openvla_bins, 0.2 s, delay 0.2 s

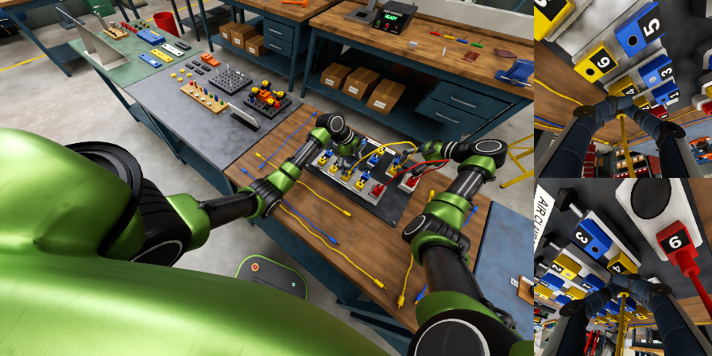R 569 -51 755, -43 38 82, 20 92 -33, 0, tips 0 -9 143, 12 -5 142, -12 13 147. L 341 -33 744, 25 77 59, 96 -26 -7, 0, tips 0 8 144, 12 4 142, -12 -14 147. Base. Head 22 59. Camera 718, 0 -51 -86

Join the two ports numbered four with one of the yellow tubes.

126 122 119 124 144 119 8 128 126 128 128 129 128 128 130 128 128 126 123 140 120 132 10 128 130 128 128 127 128 128 126 128 128 128 128 128 128
